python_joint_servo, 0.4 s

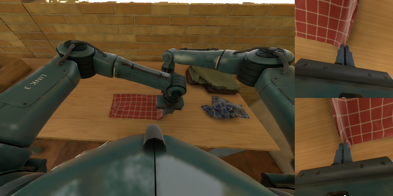R joints 91 15 -107 66 104 -78 -131, 532 -73 64, -12 4 -99, 0 100 4, 2. L joints 92 0 -105 95 83 -78 97, 380 -72 65, 13 4 -99, 0 -100 -4, 2. Torso joints 373. Base. Head 3 50. Camera 106 4 496, 64 3 -77, 5 -100 0
right.servo_j([1.582, 0.261, -1.865, 1.154, 1.818, -1.359, -2.293])
right.gripper.move(0.002)
left.servo_j([1.599, -0.002, -1.840, 1.664, 1.446, -1.354, 1.693])
left.gripper.move(0.002)
torso.move(0.373)
base.move(0.000, 0.000, 0.000)
head.move(0.051, 0.871)

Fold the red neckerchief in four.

right.servo_j([1.590, 0.250, -1.856, 1.151, 1.822, -1.371, -2.284])
right.gripper.move(0.000)
left.servo_j([1.611, 0.021, -1.831, 1.688, 1.455, -1.362, 1.692])
left.gripper.move(0.000)
